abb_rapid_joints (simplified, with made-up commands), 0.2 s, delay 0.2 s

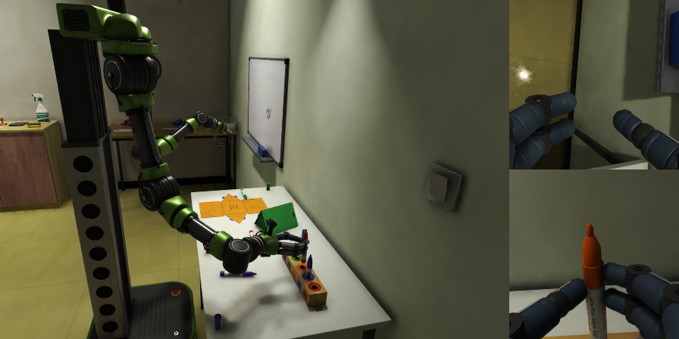R joints 50 8 71 84 -88 -8, 575 -476 900, 99 -1 -11, -1 -100 3, 10, tips 0 -13 145, 12 14 146, -12 13 147. L joints 36 -10 126 23 -52 137, 478 470 980, 41 35 -84, 90 -2 43, 29, tips 0 24 145, 12 -22 146, -12 -22 146. Torso joints 654. Base. Camera 209 -1281 1458, 23 91 -34, 97 -24 3
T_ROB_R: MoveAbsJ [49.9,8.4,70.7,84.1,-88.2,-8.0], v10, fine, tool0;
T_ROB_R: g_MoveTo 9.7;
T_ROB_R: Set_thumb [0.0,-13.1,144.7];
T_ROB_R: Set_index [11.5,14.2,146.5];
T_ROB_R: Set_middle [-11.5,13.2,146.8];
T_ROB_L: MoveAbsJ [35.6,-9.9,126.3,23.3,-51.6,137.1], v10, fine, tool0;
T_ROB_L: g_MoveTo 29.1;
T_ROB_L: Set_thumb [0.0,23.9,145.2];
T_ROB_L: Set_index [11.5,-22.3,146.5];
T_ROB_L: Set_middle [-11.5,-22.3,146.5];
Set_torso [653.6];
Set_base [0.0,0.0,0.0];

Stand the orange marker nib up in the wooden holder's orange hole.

T_ROB_R: MoveAbsJ [49.9,10.7,61.8,84.7,-87.6,-14.1], v200, fine, tool0;
T_ROB_R: g_MoveTo 0.0;
T_ROB_R: Set_thumb [0.0,3.5,137.1];
T_ROB_R: Set_index [11.5,-1.5,140.4];
T_ROB_R: Set_middle [-11.5,-3.3,139.9];
T_ROB_L: g_MoveTo 29.3;
T_ROB_L: Set_thumb [0.0,24.1,145.9];
T_ROB_L: Set_index [11.5,-22.7,146.6];
T_ROB_L: Set_middle [-11.5,-22.7,146.6];
Set_base [0.1,0.1,0.0];
